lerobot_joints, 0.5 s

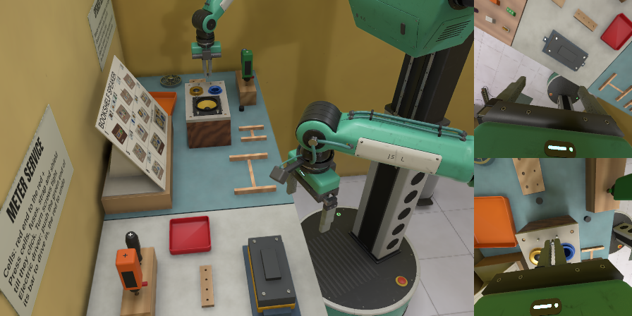R joints 9 80 -46 94 75 -55 -55, 396 -590 184, 0 -1 -100, -93 36 0, 8. L joints 54 52 -64 105 68 -91 48, 550 290 333, 0 0 -100, 0 -100 0, 110. Torso joints 929. Base. Camera 938 737 963, -34 -68 -65, -89 46 -1
{"right_j1.pos": 9.3, "right_j2.pos": 80.2, "right_j3.pos": -46.0, "right_j4.pos": 94.4, "right_j5.pos": 74.6, "right_j6.pos": -55.0, "right_j7.pos": -54.9, "right_grip.pos": 7, "left_j1.pos": 53.5, "left_j2.pos": 51.8, "left_j3.pos": -64.3, "left_j4.pos": 105.2, "left_j5.pos": 68.1, "left_j6.pos": -91.5, "left_j7.pos": 48.1, "left_grip.pos": 100, "t1.pos": 929.1, "forward.pos": 0.0, "left.pos": 0.0, "turn_left.pos": 0.0}

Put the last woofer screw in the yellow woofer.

{"right_j1.pos": 14.7, "right_j2.pos": 73.4, "right_j3.pos": -48.5, "right_j4.pos": 103.1, "right_j5.pos": 64.1, "right_j6.pos": -63.2, "right_j7.pos": -40.5, "right_grip.pos": 0, "left_j1.pos": 53.5, "left_j2.pos": 51.8, "left_j3.pos": -64.3, "left_j4.pos": 105.2, "left_j5.pos": 68.1, "left_j6.pos": -91.5, "left_j7.pos": 48.1, "left_grip.pos": 100, "t1.pos": 929.2, "forward.pos": -0.2, "left.pos": 0.1, "turn_left.pos": 0.0}
